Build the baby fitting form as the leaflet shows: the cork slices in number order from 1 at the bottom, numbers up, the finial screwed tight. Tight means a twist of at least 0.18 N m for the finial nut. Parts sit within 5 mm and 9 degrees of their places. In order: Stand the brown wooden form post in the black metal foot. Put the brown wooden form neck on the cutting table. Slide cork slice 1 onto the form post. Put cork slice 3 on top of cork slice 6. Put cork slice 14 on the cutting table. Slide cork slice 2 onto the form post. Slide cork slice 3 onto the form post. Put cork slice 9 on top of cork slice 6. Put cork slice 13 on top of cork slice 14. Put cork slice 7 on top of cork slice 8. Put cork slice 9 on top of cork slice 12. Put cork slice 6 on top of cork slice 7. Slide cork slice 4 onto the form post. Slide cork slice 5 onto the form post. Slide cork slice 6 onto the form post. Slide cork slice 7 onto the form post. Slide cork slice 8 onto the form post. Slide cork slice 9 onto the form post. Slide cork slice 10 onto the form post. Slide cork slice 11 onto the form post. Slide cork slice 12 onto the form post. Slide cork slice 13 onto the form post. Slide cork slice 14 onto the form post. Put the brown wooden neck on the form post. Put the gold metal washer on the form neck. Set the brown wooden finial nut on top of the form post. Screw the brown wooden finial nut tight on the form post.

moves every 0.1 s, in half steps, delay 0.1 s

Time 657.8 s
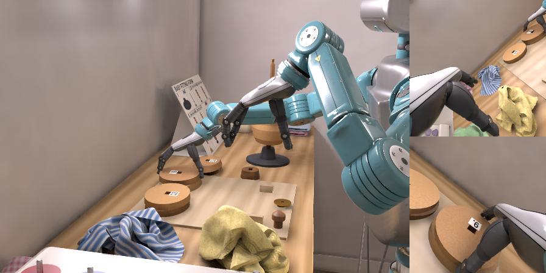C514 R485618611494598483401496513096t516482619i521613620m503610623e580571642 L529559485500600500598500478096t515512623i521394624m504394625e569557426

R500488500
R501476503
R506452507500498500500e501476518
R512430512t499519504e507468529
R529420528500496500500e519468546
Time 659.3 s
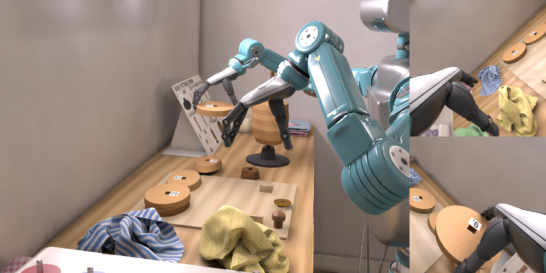C514 R513568638495598482400495500096t515482620i521614620m503610623e601552669 L529559485500600500598500478096t515512623i521394624m504394625e569557426

R555420553499492497500
R554420555500494500500
R555420553500494500500
R555420553500492500500
R555420553500492500500
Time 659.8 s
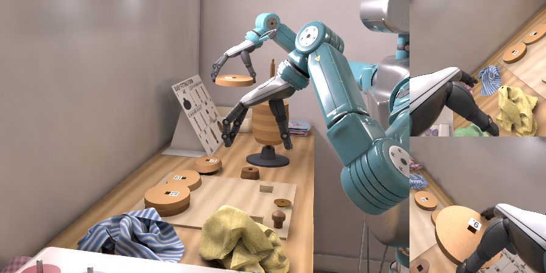C514 R528546652497598482400495493096t514483620i522614620m504611623e611542675 L529559485500600500598500478096t515512623i521394624m504394625e569557426

R555422553500494500500
R558426556501494498500
R565440561501494498500t501517504i498485505
R571458567
R577480573500498500500
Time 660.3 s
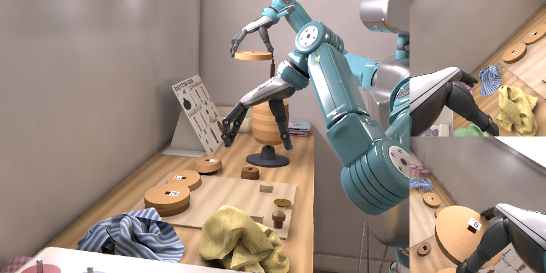C514 R544528668498598482401495487096t514483620i522614620m504611623e616535676 L529559485500600500598500478096t515512623i521394624m504394625e569557426

R577496573
R567504565
R555504553
R533502530
R511500509
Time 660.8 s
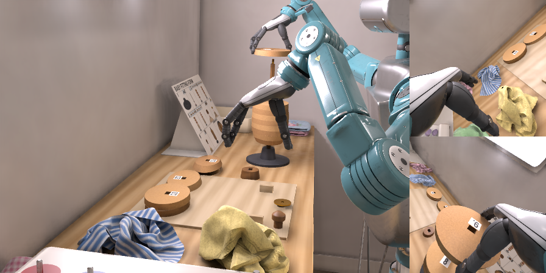C514 R562527685498598481401495487096t515482620i521614620m504610623e628534679 L529559485500600500598500478096t515512623i521394624m504394625e569557426

hold
hold
hold
R500500500
R500504500
R500510500498500499500
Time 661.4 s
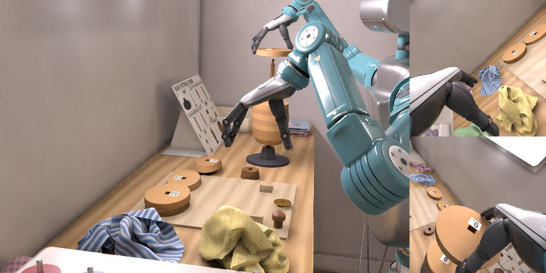C514 R562527685498598482401495487096t515482620i521614620m504610623e628534679 L529559485500600500598500478096t515512623i521394624m504394625e569557426

R500512500497498501500
R498512499497498501500
R500510500497500501500
R500508500
R500508500
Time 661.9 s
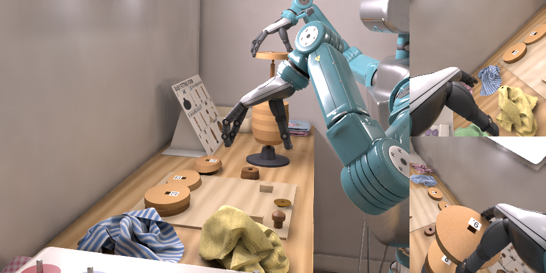C514 R562530685497598480401495486096t515482620i521614620m504610623e630535679 L529559485500600500598500478096t515512623i521394624m504394625e569557426

R500508500
R500508500
R500508500
R500508500
hold
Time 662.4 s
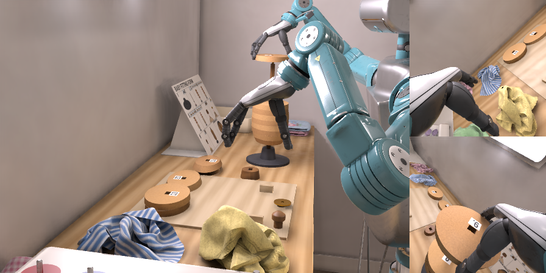C514 R562532685497598480401495486096t515482620i521614620m504610623e632536679 L529559485500600500598500478096t515512623i521394624m504394625e569557426

hold
hold
R500510500
R500522500
R500530500
R502534501
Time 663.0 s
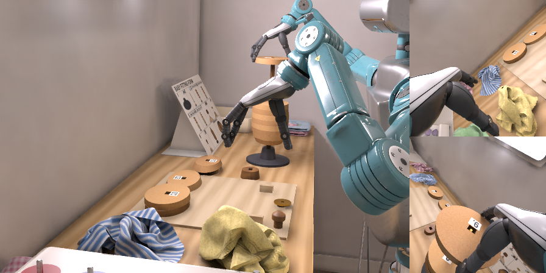C514 R562535685498598480401495486096t515482620i521614620m504610623e634537679 L529559485500600500598500478096t515512623i521394624m504394625e569557426

R500554500
R500576500
R500590500
R502590501
R502584501
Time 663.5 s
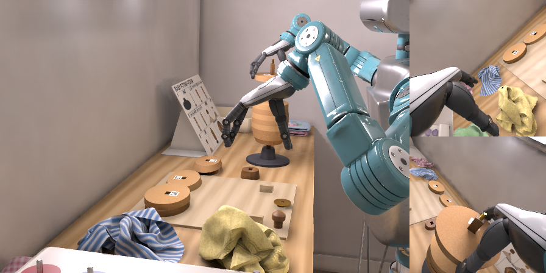C514 R562552685498598480401495486096t515482620i521614620m504610623e646538679 L529559485500600500598500478096t515512623i521394624m504394625e569557426

R500574500
R500556500
R500534500
R500514500
R500504500
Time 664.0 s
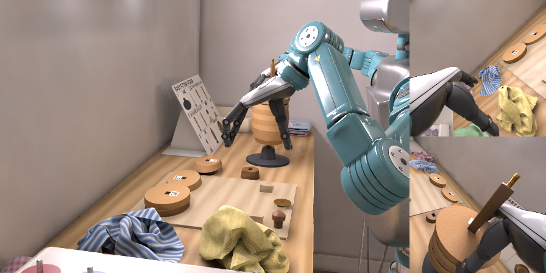C514 R562569685497598479401495486096t515482620i521614620m504610623e653536678 L529559485500600500598500478096t515512623i521394624m504394625e569557426

hold
R500502500
Rt499513503i499489504m501493501
Rt500504501i500496501m500498500
Rt500499500i500501500m500501500
Rt500498499i500501499m500501499
Rt500498498i500501499m500501499
Rt498498498i500501498m500502498
Rt500495498i500504497m500506496
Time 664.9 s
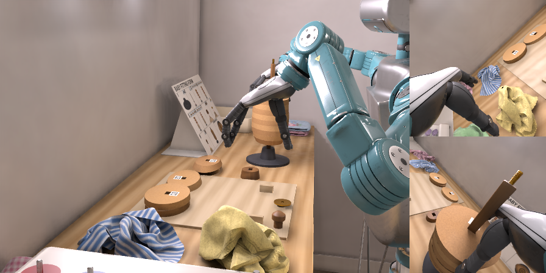C514 R562569685498598479401495486096t515480619i522616618m504612622e653536678 L529559485500600500598500478096t515512623i521394624m504394625e569557426

Rt498495497m500506496
Rt499497498i499501499
Rt499499499
Rt501500500
hold
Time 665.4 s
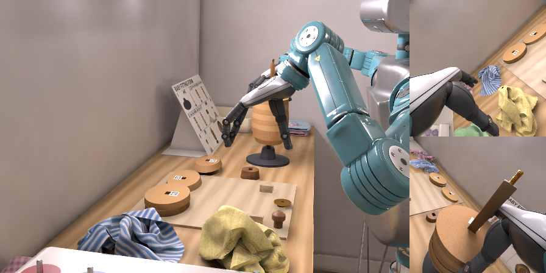C514 R562569685497598479401495486096t514476616i521618616m504619618e653536678 L529559485500600500598500478096t515512623i521394624m504394625e569557426

R500492500
R500464500t501500500
R500430500
R500406500
R500398496
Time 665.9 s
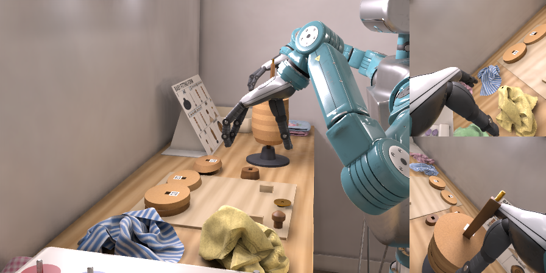C514 R562559685497598479401494486096t515475616i521618616m504619618e651536678 L529559485500600500598500478096t515512623i521394624m504394625e569557426

R502406477e456506507
R504422451e472498505
R504456423e497494501
R499490403e514494498
R484516399500502500500
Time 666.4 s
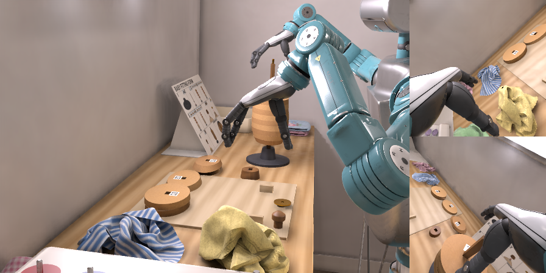C514 R563540672497598480401495486096t515475616i521618616m504619618e643537679 L529559485500600500598500478096t515512623i521394624m504394625e569557426

R464530403500504500500
R449544414498506499500
R438550422498506499500
R436552428499506502500e445518500
R436552428499508502500e438520497
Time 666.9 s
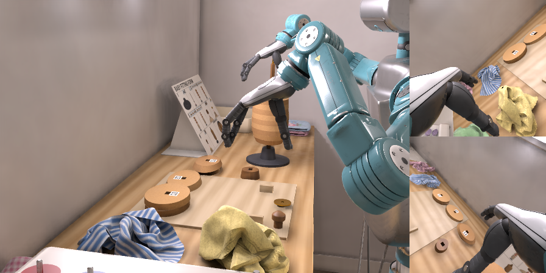C514 R551550649497598480400496491096t515475616i521618616m504619618e637540680 L529559485500600500598500478096t515512623i521394624m504394625e569557426

R437552426500508500500e429524493
R436552428500508500500e425526486
R436552428500508500500e425526482
R438552429499506502500
R436554428500506500500
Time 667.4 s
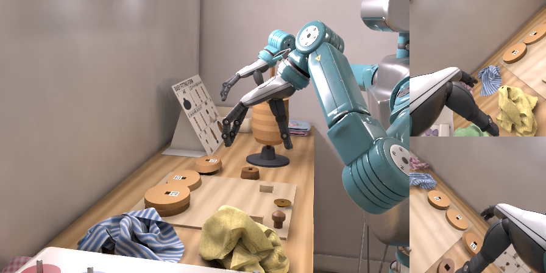C514 R534564629496598481400496499096t515475616i521618616m504619618e618546677 L529559485500600500598500478096t515512623i521394624m504394625e569556426

R436552428500508500500
R436552428502508501500
R438552429502508501500
R438554429500508500500
R436554428499508502500
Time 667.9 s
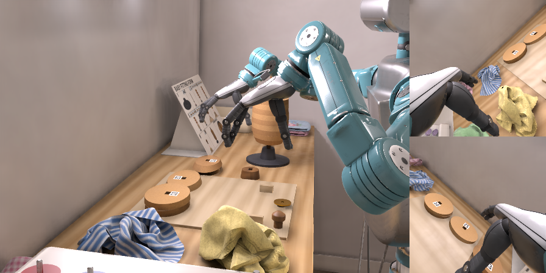C514 R517578610495598481400496505096t515475616i521618616m504619618e597554666 L529559485500600500598500478096t515512623i521394624m504394625e569557426

R436552428501508503500e437522439
R436552428502508501500
R435552430502506501500
R437554430500506500500
R437552430500508500500
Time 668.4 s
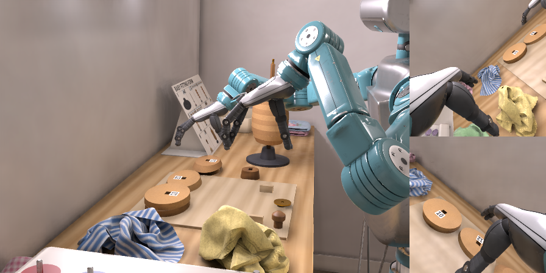C514 R499592591494598482401496512096t515475616i521618616m504619618e580561648 L529559485500600500598500478096t515512623i521394624m504394625e569557426

R436552428502508501500
R435554430501508503500
R439554431499508502500
R445546441500508500500e471496406
R454536451502506501500e480490417
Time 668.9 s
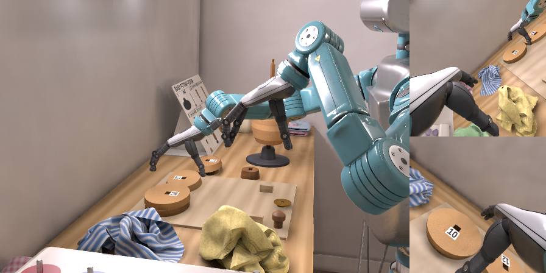C514 R483606571494598482402497519096t515475616i521618616m504619618e569565623 L529559485500600500598500478096t515512623i521394624m504394625e569557426

R473520473
hold
R498502505
hold
hold
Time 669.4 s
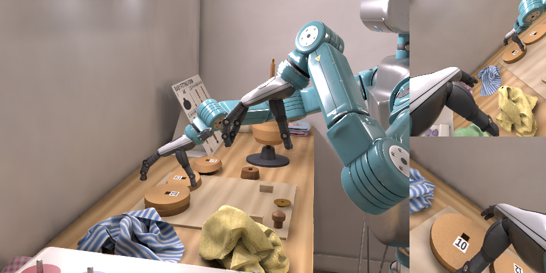C514 R478610566493598483402496520096t515475616i521618616m504619618e566563612 L529559485500600500597500478096t515512623i521394624m504394625e569557426

R503516499
R505532498
R505540498
R503536499
R500524500
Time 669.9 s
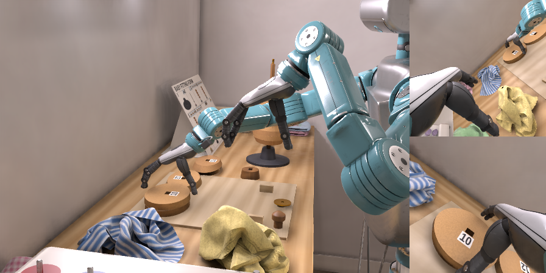C514 R479616566493598483402496520096t515475616i521618616m504619618e567566611 L529559485500600500598500478096t515512623i521394624m504394625e569557426

hold
hold
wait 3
R500498500
hold
hold
